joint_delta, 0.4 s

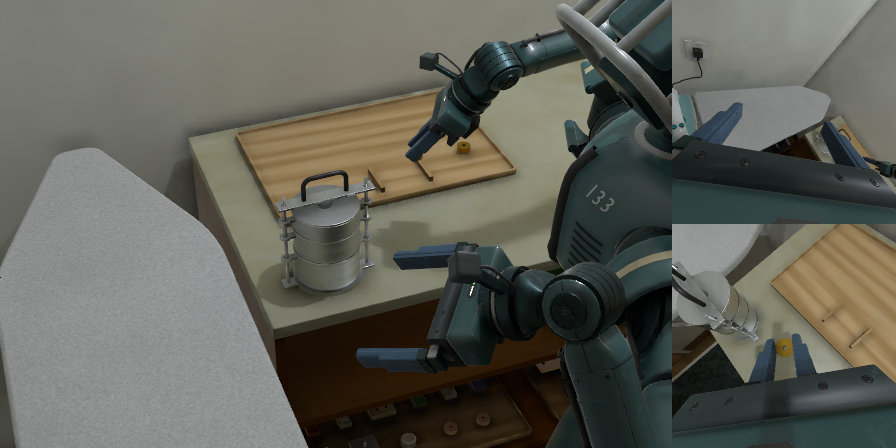R joints 98 112 -103 142 59 -60 -136, 347 -402 174, 61 -7 -79, -11 -99 0, 23. L joints 15 72 45 135 -85 82 39, 362 312 450, 84 -36 -40, -27 -92 28, 110. Torso joints 430. Base. Camera 333 1161 1199, 8 -79 -60, -100 -8 -2

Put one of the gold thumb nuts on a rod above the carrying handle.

R544355549479610472448477 L499497501502499501499500 T501 B500500500
